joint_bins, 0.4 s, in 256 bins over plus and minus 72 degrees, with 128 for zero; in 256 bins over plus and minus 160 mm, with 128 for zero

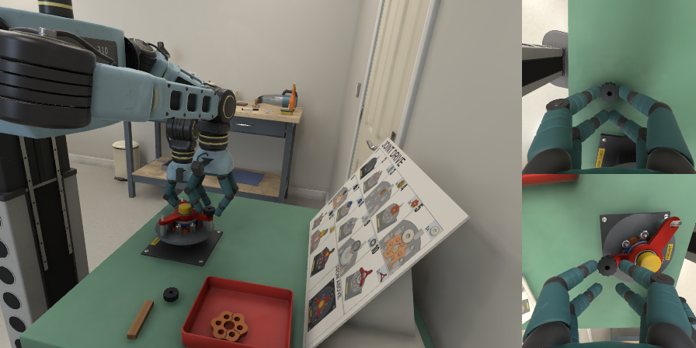R joints 87 21 -98 100 -95 82 79, 420 -15 99, 0 0 -100, -100 -2 0, 26, tips 19 -22 131, 19 20 131, -19 17 130, -19 -18 130. L joints 58 43 -91 130 -123 88 101, 291 101 17, 0 0 -100, 98 22 0, 20, tips 19 19 131, 19 -17 131, -19 -6 128, -19 7 127. Torso joints 735. Base. Camera 647 -583 403, -20 92 -34, 97 24 9

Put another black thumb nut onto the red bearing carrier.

128 127 128 126 128 128 146 14 128 133 125 128 120 124 128 119 123 128 137 123 128 128 128 128 128 128 128 12 128 128 128 128 128 128 128 128 128 128 128 128 129 128 128 128
